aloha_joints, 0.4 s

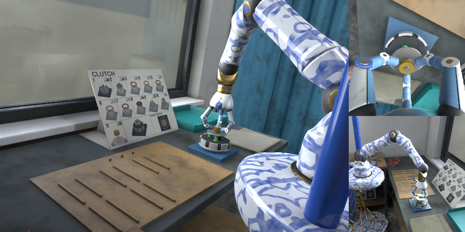R joints -16 52 -29 86 30 50 -46, 593 -23 98, 1 0 -100, 92 40 1, 37, tips 0 -27 132, 23 13 132, -23 13 133. Torso joints 528. Base. Camera -345 534 426, 90 -36 -27, -33 -93 13
[-0.285, 0.899, -0.502, 1.504, 0.519, 0.866, -0.804, 0.26, 0.000, -0.027, 0.132, 0.023, 0.013, 0.132, -0.023, 0.013, 0.133, 0.528, 0.000, 0.000, 0.000]

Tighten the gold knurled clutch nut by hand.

[-0.157, 0.855, -0.301, 1.508, 0.313, 0.815, -1.554, 0.26, 0.000, -0.027, 0.132, 0.022, 0.013, 0.132, -0.023, 0.014, 0.133, 0.528, 0.000, 0.000, 0.000]
